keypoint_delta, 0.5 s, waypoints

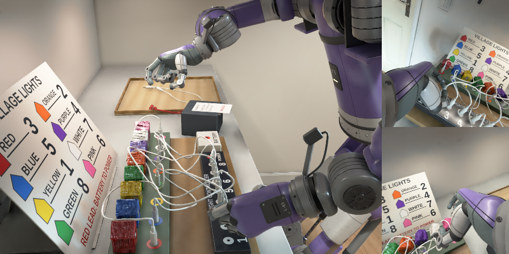R -82 276 892, -37 70 -60, -85 0 53, 35, tips 16 12 111, 15 81 112, 6 43 74, -10 40 66. L 49 381 522, -47 54 70, 81 -6 59, 0, tips 16 -36 106, 19 -54 108, 7 -45 62, -11 -43 55. Base. Camera 465, -1 40 92, 100 1 0

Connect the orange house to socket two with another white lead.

R500501500504500498497500503t500500500i500500500m500500500r500500500 L500506500500498501500498501t504480489i505520483r500500500 B500500500
